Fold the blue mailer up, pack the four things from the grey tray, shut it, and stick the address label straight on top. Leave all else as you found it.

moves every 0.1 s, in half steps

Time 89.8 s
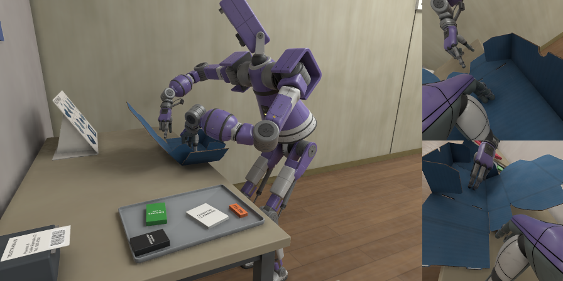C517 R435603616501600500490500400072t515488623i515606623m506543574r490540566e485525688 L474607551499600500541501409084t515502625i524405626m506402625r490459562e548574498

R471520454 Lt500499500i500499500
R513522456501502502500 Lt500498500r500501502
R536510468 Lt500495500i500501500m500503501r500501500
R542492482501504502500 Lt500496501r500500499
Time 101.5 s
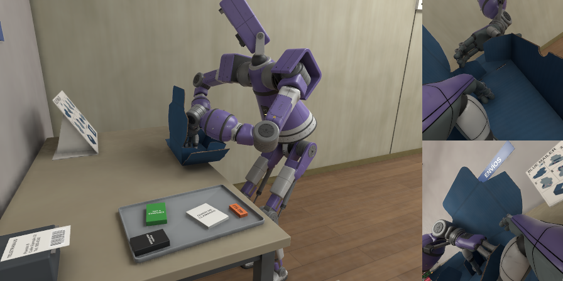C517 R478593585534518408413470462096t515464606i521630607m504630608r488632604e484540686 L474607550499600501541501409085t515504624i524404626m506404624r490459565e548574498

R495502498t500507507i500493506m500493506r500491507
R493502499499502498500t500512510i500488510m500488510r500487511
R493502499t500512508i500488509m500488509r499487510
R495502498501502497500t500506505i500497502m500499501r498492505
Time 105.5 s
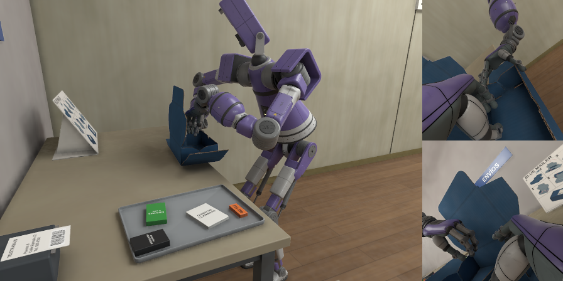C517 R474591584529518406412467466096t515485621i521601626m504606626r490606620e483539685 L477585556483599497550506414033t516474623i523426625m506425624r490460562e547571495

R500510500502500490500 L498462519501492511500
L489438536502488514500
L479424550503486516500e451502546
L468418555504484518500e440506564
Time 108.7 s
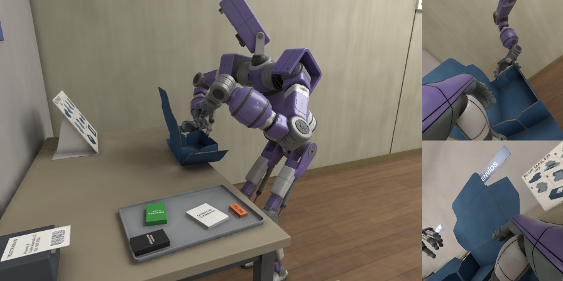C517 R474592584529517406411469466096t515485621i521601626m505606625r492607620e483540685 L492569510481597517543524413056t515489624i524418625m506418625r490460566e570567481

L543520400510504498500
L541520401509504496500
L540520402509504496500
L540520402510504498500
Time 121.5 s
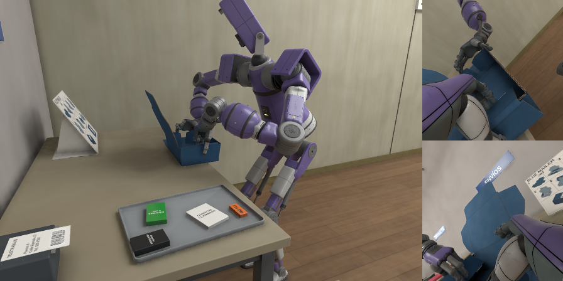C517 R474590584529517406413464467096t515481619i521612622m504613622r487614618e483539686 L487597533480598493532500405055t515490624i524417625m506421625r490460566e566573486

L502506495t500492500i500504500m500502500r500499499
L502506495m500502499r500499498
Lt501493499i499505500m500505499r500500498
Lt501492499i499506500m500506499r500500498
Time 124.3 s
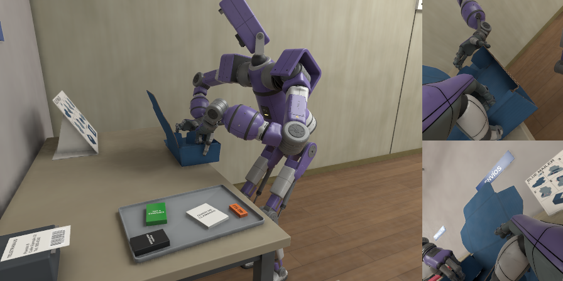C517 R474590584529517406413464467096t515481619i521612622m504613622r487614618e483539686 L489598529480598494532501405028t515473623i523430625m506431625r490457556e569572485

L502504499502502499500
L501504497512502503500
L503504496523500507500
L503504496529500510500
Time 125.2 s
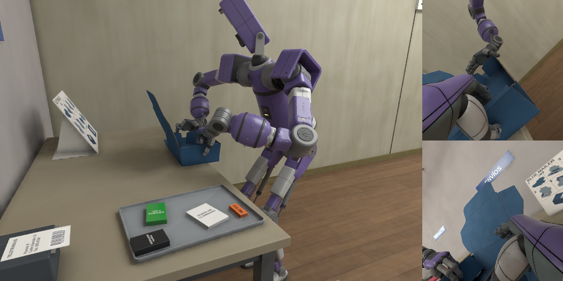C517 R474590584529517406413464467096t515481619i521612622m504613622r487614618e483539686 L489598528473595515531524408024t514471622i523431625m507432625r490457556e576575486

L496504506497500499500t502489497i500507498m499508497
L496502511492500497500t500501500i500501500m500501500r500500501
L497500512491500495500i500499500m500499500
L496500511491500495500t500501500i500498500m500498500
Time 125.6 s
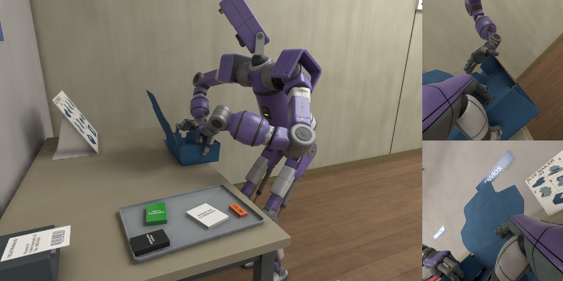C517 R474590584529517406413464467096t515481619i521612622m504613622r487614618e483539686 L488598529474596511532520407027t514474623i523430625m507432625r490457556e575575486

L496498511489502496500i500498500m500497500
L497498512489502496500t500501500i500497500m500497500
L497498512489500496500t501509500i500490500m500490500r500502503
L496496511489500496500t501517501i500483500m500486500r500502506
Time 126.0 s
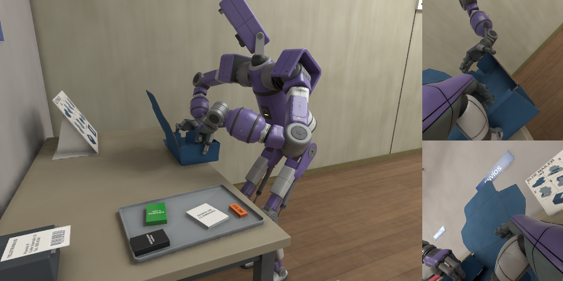C517 R474590584529517406413464467096t515481619i521612622m504613622r487614618e483539686 L488598531477597504532511406038t514478623i523425625m507426625r490457557e571574486

L495496509489500496500t501517501i500483500m500489500r500502507
L497496508489500496500t501508501i501488500r500501505
L497496508489500496500t500501500i501500500r500501503
L497496508490500498500t500498500i500507500r500500502
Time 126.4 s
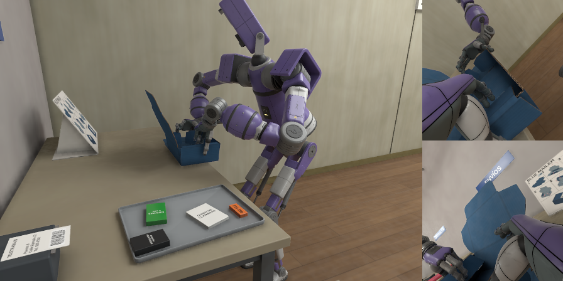C517 R474590584529517406413464467096t515481619i521612622m504613622r487614618e483539686 L487597533480598496532503405066t515492624i524408625m507415625r490460564e567573486

L498498505493500499500
Li500504500m499500500r500500501
Li500503500
hold
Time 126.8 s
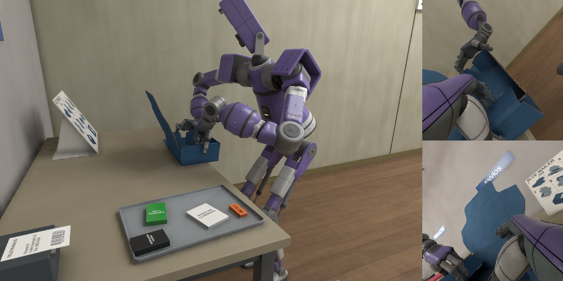C517 R474590584529517406413464467096t515481619i521612622m504613622r487614618e483539686 L487596533480598493532500405061t515491624i524414625m506415625r490460566e566572486

Lt500499500
Lt500495500i500501500m501505500
L500502500
L501504497t500500501m500505500
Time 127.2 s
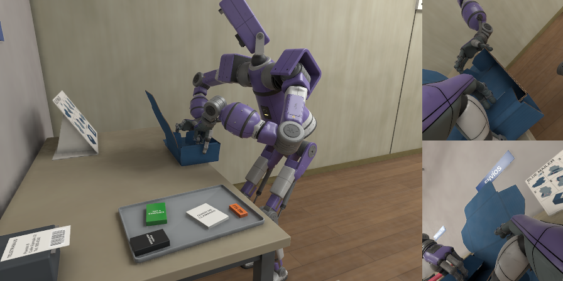C517 R474590584529517406413464467096t515481619i521612622m504613622r487614618e483539686 L487596533480598493532500405058t515489624i523415625m507419625r490460566e566572486

L501506497t500499500m499500500
L502508495t501490499i500505500m500504499r500500499
L502508495t500492499i500504500m500502499r500500498
Lt500493499i500505500m500504499r500500497
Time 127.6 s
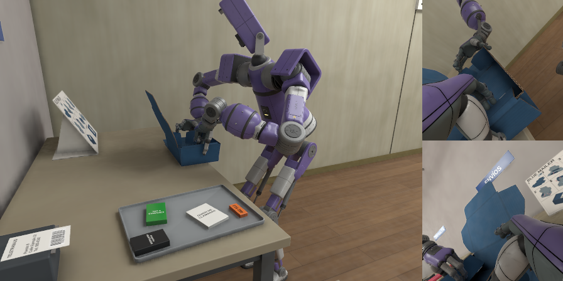C517 R474590584529517406413464467096t515481619i521612622m504613622r487614618e483539686 L488598532480598493532500405050t515485624i524418625m506421624r490460564e567573486

Lt501493500i500505500m500504500
L500502500t501492500i500506500m500505500r500499498
Lt501491500i500506500m500505500
Lt501489499i499507500m500506500r500499498
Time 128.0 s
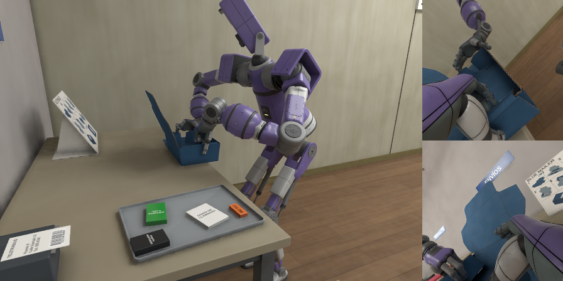C517 R474590584529517406413464467096t515481619i521612622m504613622r487614618e483539686 L488598532480598493532500405042t515481624i524423625m506426625r490459562e567573486

Lt501488498i499507499m500506499
Lt501487498i499508499m500507499
L500504500t501486497i500508498m500508498r500500499
L499504498t502486497i500508499m500508498
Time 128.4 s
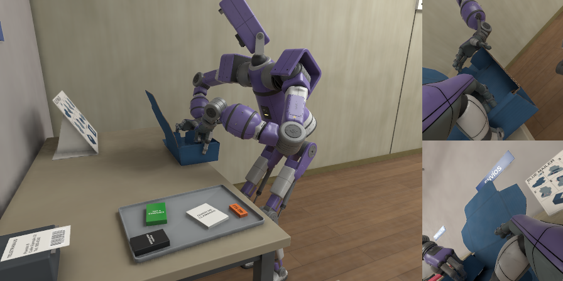C517 R474590584529517406413464467096t515481619i521612622m504613622r487614618e483539686 L488598532480598493532500405034t515477624i523427625m506429625r490459560e567573486

L501504497t502484497i500508499m500509498r500500499
L500504496t502484497i499508499
L502506495t502483496i499510498m500510497r500500499
L502506495t502482496i499511498m499512497
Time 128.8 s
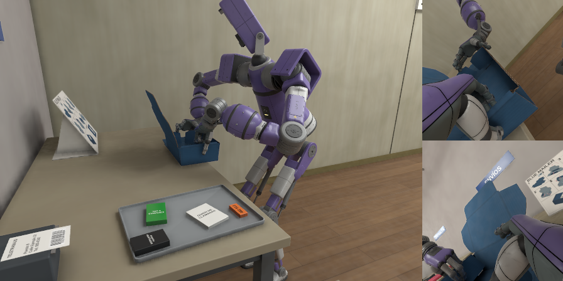C517 R474590584529517406413464467096t515481619i521612622m504613622r487614618e483539686 L488598532480598493532500405032t515475624i523427625m506429625r490459560e567573486

L502506495t502481495i499512498m499513496r500499499
L501504493
L503504492t503480494i499513497m500514495r500499499
L503506492
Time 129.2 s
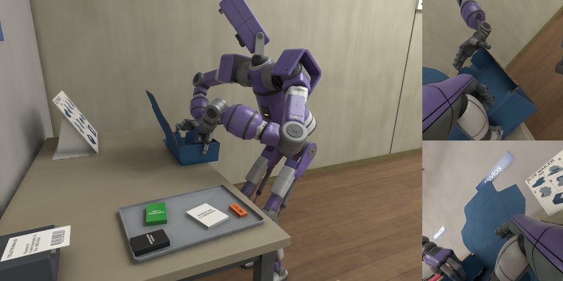C517 R474590584529517406413464467096t515481619i521612622m504613622r487614618e483539686 L488598531480598494532500405030t515474624i523428625m506430625r490458558e568573485

L503506492t503477493i499514496m500515494r500500499
hold
L503504492t504476492i498515496m499517494r500500499
Lt504474492i498515496
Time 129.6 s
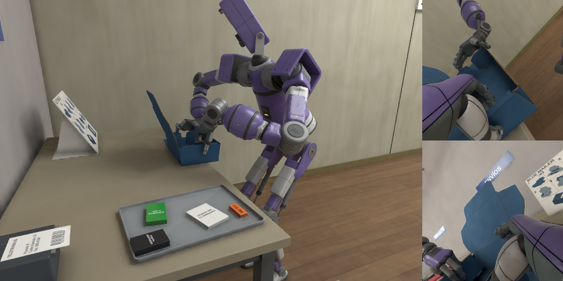C517 R474590584529517406413464467096t515481619i521612622m504613622r487614618e483539686 L488598530480598494532500405029t515473623i523429625m506430625r490457557e569572485

L503504492
hold
L501504493
Lt504474491i499516496m500518493r500499499
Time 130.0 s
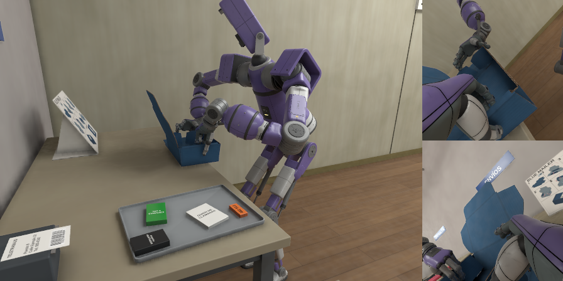C517 R474590584529517406413464467096t515481619i521612622m504613622r487614618e483539686 L489598529480598494532501405028t514473624i523429625m506430625r490457557e569572485

hold
hold
hold
L503506496512500503500
L502506495525500506500
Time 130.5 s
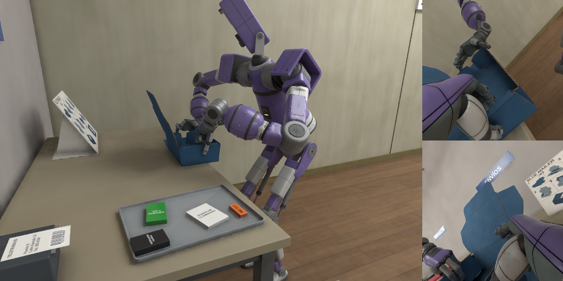C517 R474590584529517406413464467096t515481619i521612622m504613622r487614618e483539686 L488598529479598497532504405027t515473624i524430625m507431625r490456556e570573485

L504506494531500510500
L502506495531500510500
L501508497520500506500
Lt506476492
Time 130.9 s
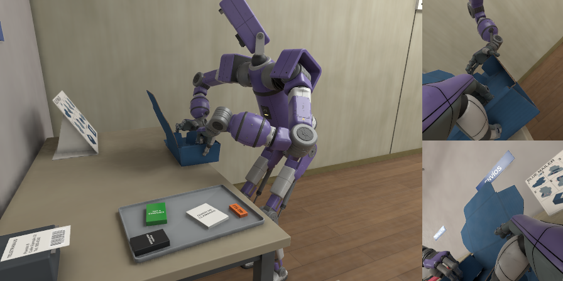C517 R474590584529517406413464467096t515481619i521612622m504613622r487614618e483539686 L489598528473595515532523408024t514470623i524431625m507432625r490456556e576575486

hold
hold
R497500495 L499504507495500498500t503488497i499507498m499508497
R496500491 L496502511489500496500t499500500i499500500m499500500
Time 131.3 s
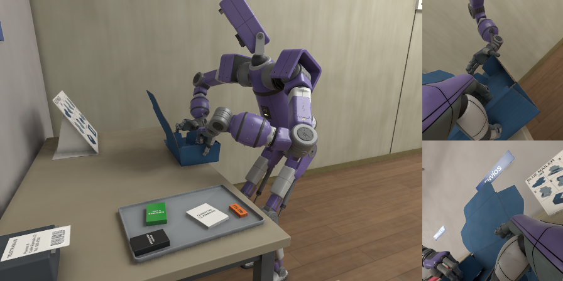C517 R474590584529517406413464467096t515481619i521612622m504613622r487614618e483539685 L489598528473595513532522408024t514471623i524431625m507432625r490456556e576575486

R494500487 L495502513486500493500t500501500i500499500m500499500
R495502489 L495500513486498493500t500501500i500499500m501498500
R497504493 L494498512484498494500i501498500m501498500
R498506496 L494498512484498494500t500500499i500497500m500497500
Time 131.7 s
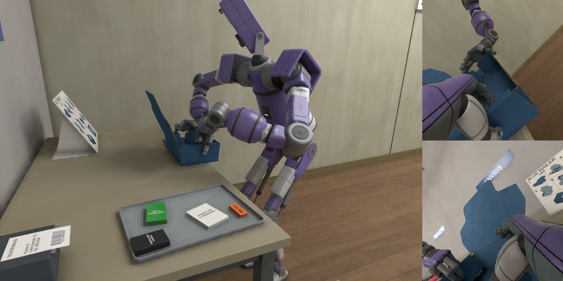C517 R473590582529517406413464467096t515480619i521612622m504613622r487614618e483541685 L488598530477597503534511406031t514476623i524429625m507430625r490456556e572574485

R499506498 L494496512484500494500t501507500i500491500m500491500r500502504
R499508498 L496496511487500495500t501510500i500488500m500490500r500503506
L499496507490498498500t502510501i500489500r500503507
Rt499501500 Lt501508501m499497500r500501505
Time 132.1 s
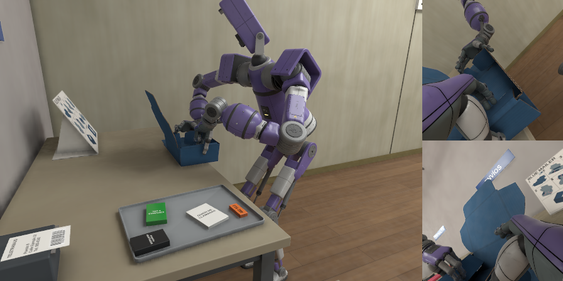C517 R473591582529517406413464467096t516480619i521612622m504613622r489614618e483542685 L487597532480598494534501406051t514485624i524418625m507421625r490459561e567572486

Lt501502501i500499500r500500503
Rr498499500 Lt500498500i500504500r500500502
Li500505500
Lr500500501
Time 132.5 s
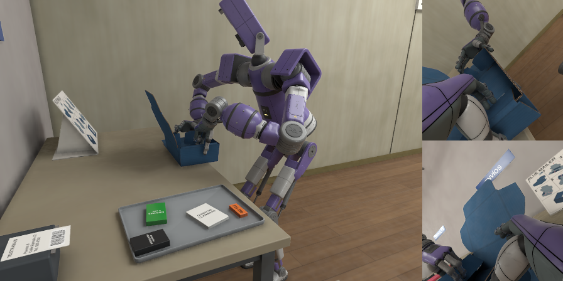C517 R473591582529517406413464467096t516481619i521612622m504613622r489614617e483542685 L488597532480598493535500406055t515488624i524417625m506419625r490460565e567572486

Ri500495502m500497502r498498502 Li500504500
R500506500m500495503r499496503 L496500500
R500508500i500496502m500497502r499495503 L495500503
R498508501t500512504i500495502m500497500r499495503 L493500503499498498500t500496500i499502500m500502500
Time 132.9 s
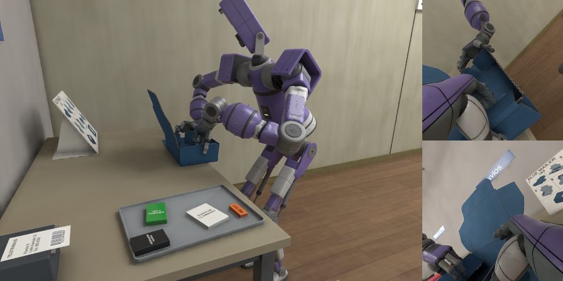C517 R473591581529517406413464467096t515481619i521605625m504610624r490611619e483542684 L487597532480598493535500406054t515488624i524419625m506419625r490460566e567572486

R498508501t500523506i500489503m500494500 L493498503t500491500i499502500m500504500r500500497
Rt500528505i500483504m500492501r498492501 L491498504500498500500
R499504498t500518503i500489502m500496501 L494498505i500503500r500500497
Rt500486498i500513496m500503501r499501500 L495500504500498500500t500496500m500502500r500500497
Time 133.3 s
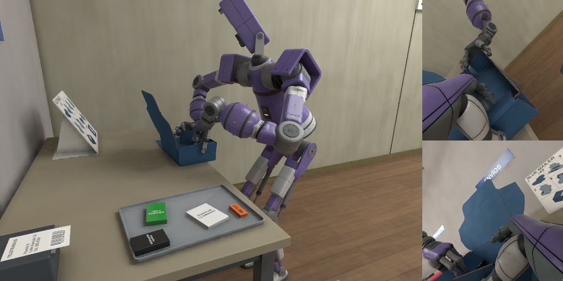C517 R472593582529517406413464467074t515507625i521589628m504602625r488603621e483543684 L485596533481598493536500407046t515483625i523420625m506423625r490460563e565572486

Rt500478497m500505500 L498500501t499498500i500503500
Rt500483497 Lt499499500r500499499
Rt500495499 Lm501500500r500499501
Lt500500499i500501500m500499500r500500502
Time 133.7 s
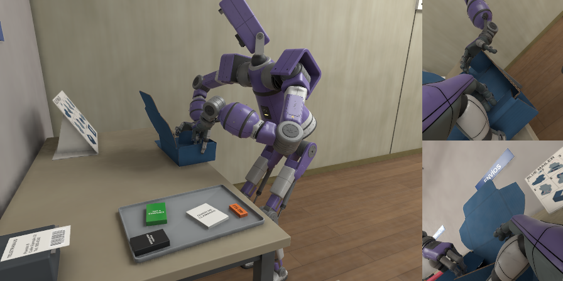C517 R472593581529517406413464467096t515486622i521607624m504607625r487608621e483543684 L485596533481598492537500407046t515483625i523421626m506424625r490459561e565572486

hold
R500498500501500502500 Lr500501502
R500498500499500503500
R500498500499500503500
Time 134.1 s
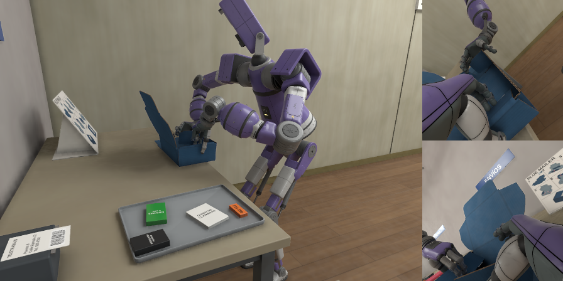C517 R472592581529517406413464467096t515487622i521607624m504607625r487608621e483543684 L485596533481598492537500407047t515484624i523421626m506423625r490460563e565572486

Lr500500501
hold
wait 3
R503500501
hold
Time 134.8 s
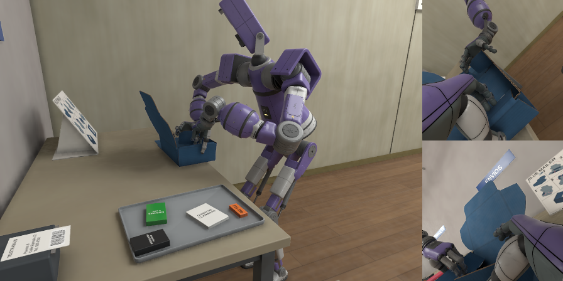C517 R473592582529517406413463467096t515486622i521607624m504607625r487608621e483543684 L485596533481598492537500407047t515484624i523421626m506423625r490460565e565572486

hold
Lr500500501
hold
Rt500499499i500501499m500502499r500501499
R494490507500492500500t500492496i500507496m500507496r500507496
R486478518500480500500t500489494i500512493m500511493r500513492
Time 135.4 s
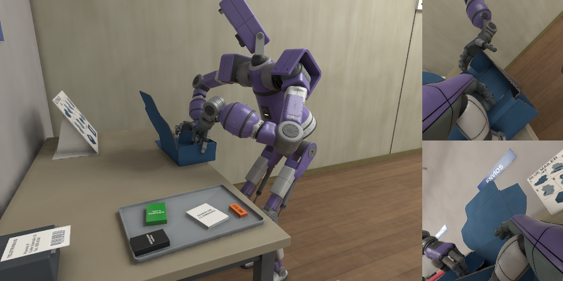C517 R473592582530517406414463466096t515484621i521609622m504610623r487610620e483542684 L485596533481598492537500407047t515484624i523421626m506423625r490460565e565572486

R477474517500476500500t500485491i500515490m500512491r500515490
R471480505502480499500t501488492i500512491m500510492
R468488493502486499500t498493494m500508494r500506495
R468496489503490496500t500497497m500505497
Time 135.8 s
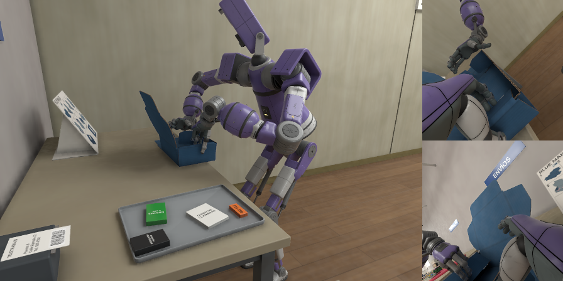C517 R467587583544517412420464452096t515468611i521625611m504625612r487625609e482538685 L485596533481598492537500407047t515484624i523421626m506423625r490460565e565572486

R474502488502494495500
R483508488502498495500
R493512490502502495500
R501518493504506494500
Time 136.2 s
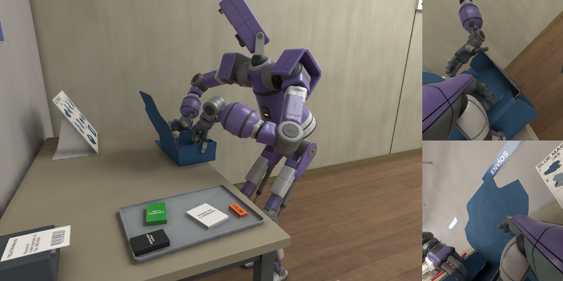C517 R464589581546517413419468451096t515468610i521625611m504626612r487626609e481541683 L485596533481598492537500407047t515484624i523421626m506423625r490460565e565572486

R506518493506508493500
R507516492504510494500
R505510496
R504508498501504497500
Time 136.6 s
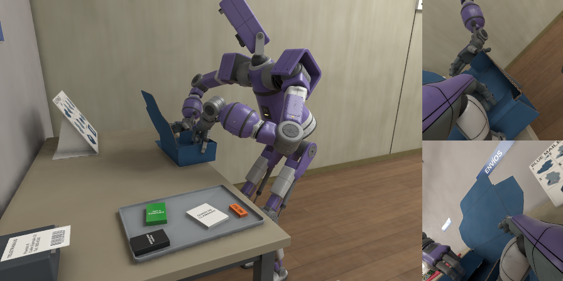C517 R465591580542517411416471455096t516467610i521625611m504626612r490627608e481542683 L485596533481598492537500407048t515485624i523421626m506423625r490460565e565572486

Rt498501501
Rr496499501
Rt498502502i500499501m500499501r495498501
Rt499501501i500495504m500495504r496495504
Rt499501500r497495504
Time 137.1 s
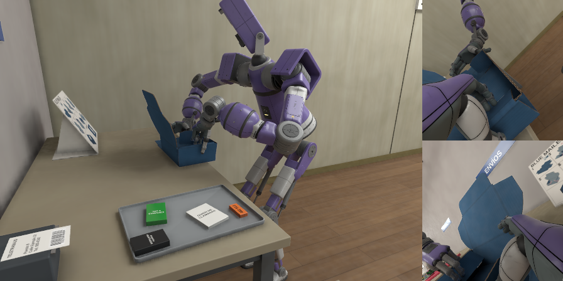C517 R465591580542518411416471455096t516467611i521624612m504624613r491626609e481542683 L485596533481598492537500407048t515485624i523421626m506423625r490460565e565572486

R499504498500502500500i500495504m500495504r497495504
Ri500495504m500495504r497495504
R497504499498504501500t498504503i500499501m500499500r497493505
R498504501t498507504i500499500
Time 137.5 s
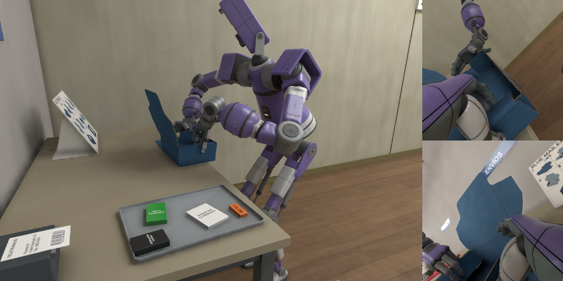C517 R464591580541518411416470455096t517467610i521618617m505619618r491621612e481542683 L485596533481598492537500407048t515485624i523421626m506423625r490460565e565572486

hold
Rt498507504i500497501m500498501r497496503
hold
hold
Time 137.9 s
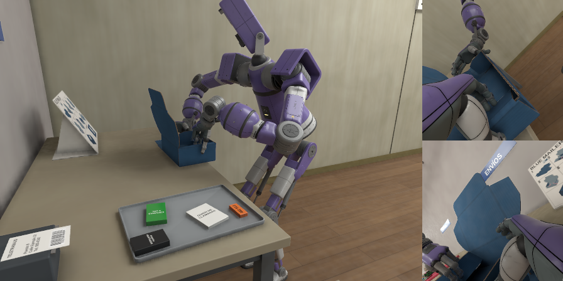C517 R464591581540518410415469457096t516474614i521616617m505618617r491616616e481542683 L485596533481598492537500407048t515485624i523421626m506423625r490460565e565572486

hold
Rt499503501i500498501m500499501r497497502
Rt499503502i500498502m500498502
Rt500504502i500497502m500497502r497496502
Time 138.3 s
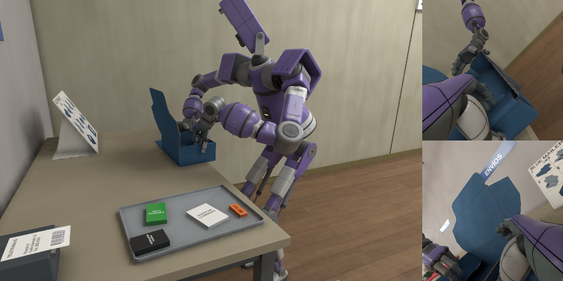C517 R464591580539518410415469457096t516477616i521614618m505617619r491615618e481542683 L485596533481598492537500407048t515485624i523421626m506423625r490460565e565572486

Rt500505502i500496502m500497502r497496502
Rt500506503i500495502m500496502r497495503 Lt500496500m500501500
L496502495500492500500t501487499i500506499m500505499r500500499
Rt500502501i500499501r497495503 L492504493500486500500t501476496i500511498m500510497r500500497
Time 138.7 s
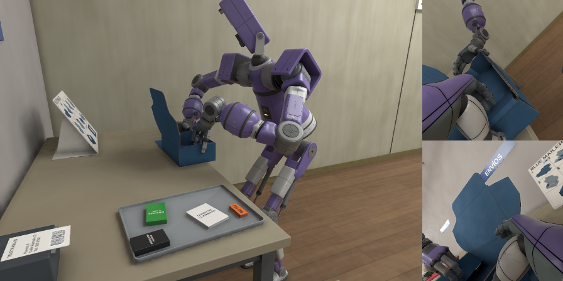C517 R464591580539518410415469457096t515481618i521609621m505612621r491613619e481542683 L485597532481598492539500408045t515484624i523422625m506425625r490460565e565573486

Rt500501500r497494502 L493504494500488500500t502468492i499516497m500514496
Rt500499500i500501500 L496504497m500510497r500500497
L499504498t502475492i499512498m500511498r500500497
Rt500499500i500501500r497495502 L500504500t502478492i499511498m500510498
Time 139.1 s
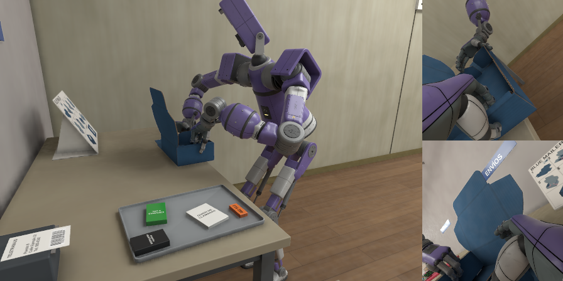C517 R464591581540518410416469457096t515480618i521610621m505612621r491612619e481542683 L484597531481598491544500410019t515468622i523434623m506435622r490460562e566573486

Rt500499500m499501501 L503504501t503479493i499510498m500510498r500499497
Ri500501500 L501504502t503479492i499508498m499509497
L501504502t503479492i500507498m499508497r500499497
L501506502t504479492i500507498m499508497
